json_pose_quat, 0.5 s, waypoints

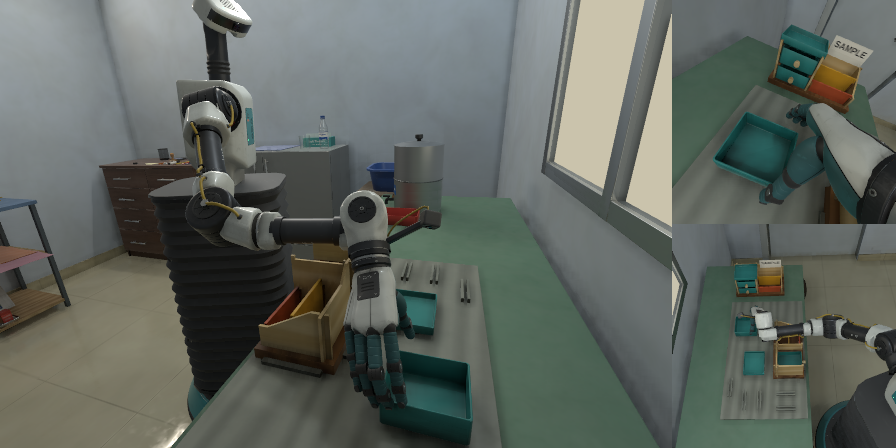R 423 -691 74, 32 -12 -94, -34 -94 0, 96, tips 15 -19 119, 21 112 121, 4 113 122, -13 114 118, -28 111 98. Base. Camera 339 -1060 411, 0 95 -32, 100 -1 -5
{"arm": {"position": [0.423, -0.691, 0.074], "rotation": [0.032, 0.970, -0.172, 0.170], "gripper": 0.096, "thumb": [0.015, -0.019, 0.119], "index": [0.021, 0.112, 0.121], "middle": [0.004, 0.113, 0.122], "ring": [-0.013, 0.114, 0.118], "little": [-0.028, 0.111, 0.098]}, "base": [0.000, 0.000, 0.000]}

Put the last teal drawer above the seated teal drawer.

{"arm": {"position": [0.423, -0.691, 0.044], "rotation": [0.031, 0.969, -0.176, 0.167], "thumb": [0.015, -0.009, 0.124], "index": [0.021, 0.103, 0.125], "middle": [0.004, 0.103, 0.125], "ring": [-0.013, 0.104, 0.122], "little": [-0.028, 0.102, 0.104]}, "base": [0.000, 0.000, 0.001]}
